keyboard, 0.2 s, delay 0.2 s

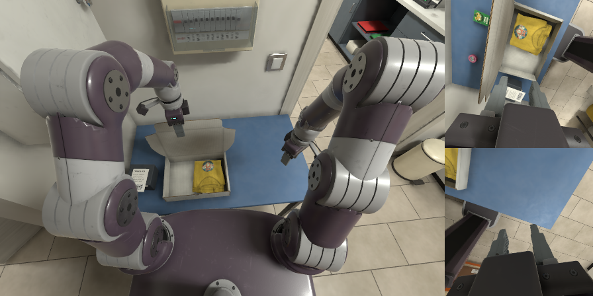R 253 628 348, 0 100 0, 80 0 60, 40. L -150 536 417, 1 100 0, 21 0 -98, 40. Base. Head 0 58. Camera 916, 0 85 53, 100 0 0

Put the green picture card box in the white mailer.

R> d1 L> d1 B 45 -5 -2.8
